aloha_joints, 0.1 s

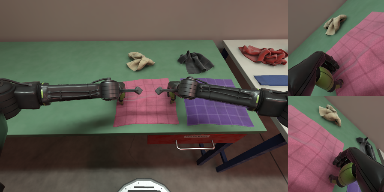R joints 70 39 -94 100 32 -61 75, 534 -135 836, 3 1 -100, 100 6 3, 30, tips 15 22 125, 21 66 126, 4 67 126, -12 69 122, -28 70 109. L joints 74 34 -101 100 33 -66 86, 527 113 836, 2 1 -100, -100 -3 -2, 31, tips 15 -20 125, 21 -66 126, 4 -66 126, -13 -69 121, -28 -71 109. Torso joints 440. Base. Head 0 52. Camera 98 0 1402, 62 0 -78, 0 -100 0
[1.293, 0.587, -1.762, 1.745, 0.569, -1.154, 1.507, 0.32, 0.015, -0.020, 0.125, 0.021, -0.066, 0.126, 0.004, -0.066, 0.126, -0.013, -0.069, 0.121, -0.028, -0.071, 0.109, 1.214, 0.680, -1.648, 1.744, 0.566, -1.056, 1.317, 0.31, 0.015, 0.022, 0.125, 0.021, 0.066, 0.126, 0.004, 0.067, 0.126, -0.012, 0.069, 0.122, -0.028, 0.070, 0.109, 0.440, 0.000, 0.000, 0.000, 0.004, 0.900]

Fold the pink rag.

[1.289, 0.588, -1.764, 1.743, 0.562, -1.153, 1.511, 0.21, 0.015, -0.026, 0.125, 0.021, -0.059, 0.126, 0.004, -0.060, 0.126, -0.013, -0.064, 0.122, -0.028, -0.066, 0.109, 1.211, 0.680, -1.649, 1.742, 0.561, -1.055, 1.319, 0.20, 0.015, 0.028, 0.125, 0.021, 0.060, 0.126, 0.004, 0.061, 0.126, -0.012, 0.064, 0.122, -0.028, 0.065, 0.109, 0.440, 0.000, 0.000, 0.000, 0.003, 0.900]
